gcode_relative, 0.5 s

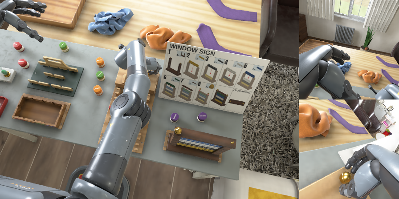R 708 -229 894, 0 0 -100, 51 -86 0, 37, tips 17 20 123, 26 73 124, 6 74 125, -13 40 66. L 577 80 1316, 24 -70 -67, -94 -35 3, 96, tips 17 13 122, 29 -106 123, 6 -107 125, -18 -107 121. Base. Camera 197 -344 1858, 35 8 -93, 21 -98 0

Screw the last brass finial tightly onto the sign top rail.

T1 G91 G1 X0.4 Y-0.2 Z-6.7 A0.0 B0.0 C0.0 S34.9
T1 M100 (thumb) -1.2 1.8 0.0
T1 M100 (index) -0.2 -2.7 0.1
T1 M100 (middle) 0.0 -3.2 -1.1
